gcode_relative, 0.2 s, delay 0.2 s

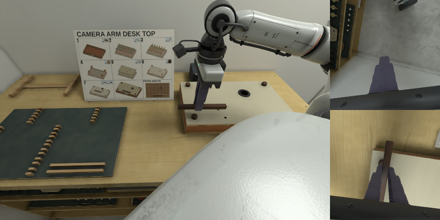R 321 -380 119, 0 1 -100, 76 -65 0, 15. L 336 368 160, 0 0 -100, -95 31 0, 0. Base. Head -42 46. Camera 130 -54 466, 52 -46 -72, -67 -74 0

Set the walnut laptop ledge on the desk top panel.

T1 G91 G1 X-35.1 Y-40.8 Z-1.3 A0.0 B0.0 C0.0 S0.3
T2 G91 G1 X0.0 Y0.0 Z0.0 A0.0 B0.0 C0.0 S0.2
